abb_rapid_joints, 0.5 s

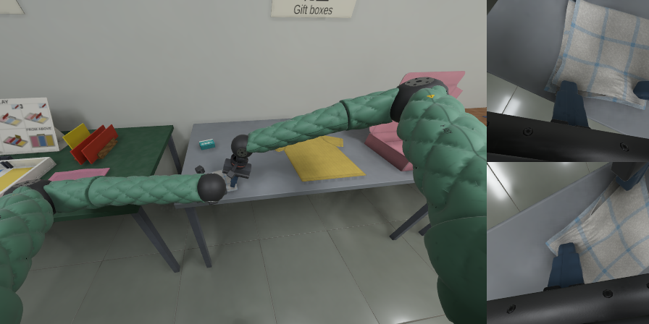R joints 102 32 -116 116 90 -56 -88, 658 -1 16, 3 21 -98, 17 96 21, 0. L joints 70 40 -89 135 36 -104 106, 604 96 18, 56 16 -81, 29 -96 1, 0. Torso joints 580. Base. Camera 148 -6 551, 78 -6 -62, -8 -100 0
T_ROB_R: MoveAbsJ [101.7,31.8,-115.7,115.9,90.4,-55.9,-88.1], vmax, fine, tool0;
T_ROB_R: g_MoveTo 0.0;
T_ROB_L: MoveAbsJ [69.8,40.0,-88.5,135.1,35.8,-104.2,106.0], vmax, fine, tool0;
T_ROB_L: g_MoveTo 0.0;
Set_torso [579.6];
Set_base [0.0,0.0,0.0];

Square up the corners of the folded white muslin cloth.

T_ROB_R: MoveAbsJ [101.5,31.8,-115.8,115.9,90.2,-55.9,-88.0], vmax, fine, tool0;
T_ROB_L: MoveAbsJ [69.6,41.2,-88.5,135.6,35.6,-103.8,105.6], vmax, fine, tool0;
